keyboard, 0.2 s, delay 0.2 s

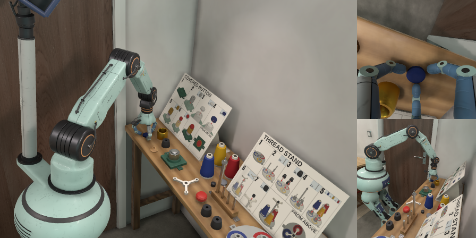R -90 1051 1526, 0 100 0, -34 0 94, 47, tips 0 -32 133, 28 16 132, -28 16 132. Base. Camera 1051, 4 52 85, 100 -8 0

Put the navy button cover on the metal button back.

> x15 thumb 0 5 0 index -3 -1 -1 middle 3 -1 -1
